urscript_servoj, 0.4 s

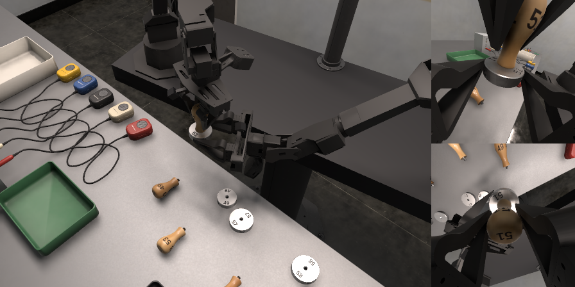R joints 49 23 65 -1 91 -107, 373 -112 217, 2 0 -100, -41 -91 -1, 37. L joints 58 36 92 161 39 14, 373 -112 175, 34 -94 -2, -94 -34 -1, 51. Camera 796 194 756, -54 -35 -76, -53 85 -1
servoj([0.8601, 0.4049, 1.1365, -0.0150, 1.5866, -1.8602]) # right
rq_move(112) # right
servoj([1.0147, 0.6358, 1.6104, 2.8146, 0.6855, 0.2474]) # left
rq_move(60) # left

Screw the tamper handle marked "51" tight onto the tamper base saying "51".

servoj([0.8601, 0.4050, 1.1364, -0.0158, 1.5864, -2.7227]) # right
rq_move(100) # left
